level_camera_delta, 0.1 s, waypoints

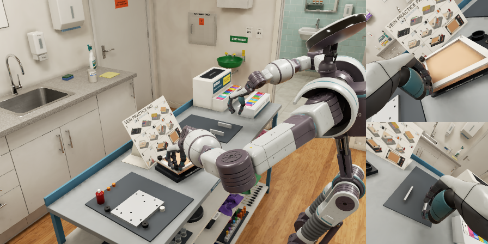R 314 860 1887, 0 100 -1, -83 0 56, 24, tips 21 35 153, 30 80 155, 6 80 154. L -56 937 1395, -1 100 -2, 74 0 -67, 17, tips 24 -40 153, 34 -78 155, 8 -77 154. Base. Camera 1023, -1 44 90, 100 3 0

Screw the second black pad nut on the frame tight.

R500500500500500500501t500499500i500500500m500499500 L496501496501558499486t497483494i498511497m500506497 B500500500
